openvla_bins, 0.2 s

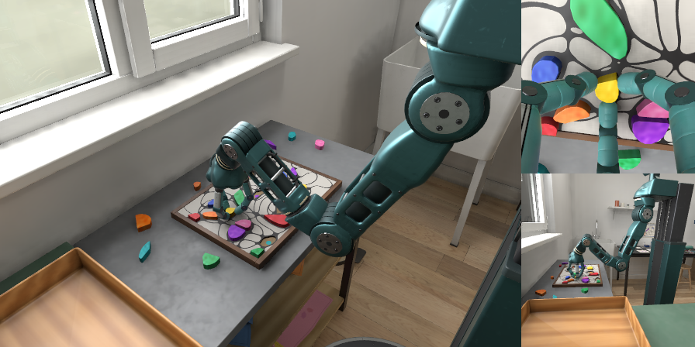R -76 90 962, 0 82 58, 55 48 -68, 22, tips 0 -20 152, 16 9 152, -16 9 151. Base. Camera 1447, -1 -81 -58

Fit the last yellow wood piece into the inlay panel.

128 128 128 128 128 128 35 128 127 129 130 129 129 126 128 129 128 128 128
